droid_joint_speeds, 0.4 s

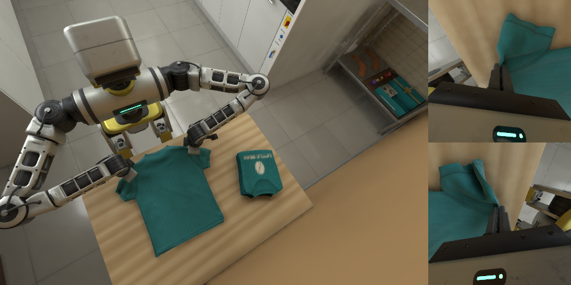R joints 81 42 -98 139 -94 85 -17, 223 -120 848, -19 0 -98, -90 -40 18, 3. L joints 104 53 -122 140 -92 71 145, 248 180 849, -13 0 -99, 87 -49 -12, 3. Torso joints 364. Base. Camera 573 -14 1768, -30 30 -91, 48 87 12

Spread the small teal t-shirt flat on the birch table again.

[-0.01, 0.02, -0.01, 0.02, -0.02, 0.00, 0.00, 0.96, -0.01, 0.00, 0.00, 0.00, 0.00, 0.01, 0.00, 0.96, 0.000, 0.000, 0.000, 0.000]
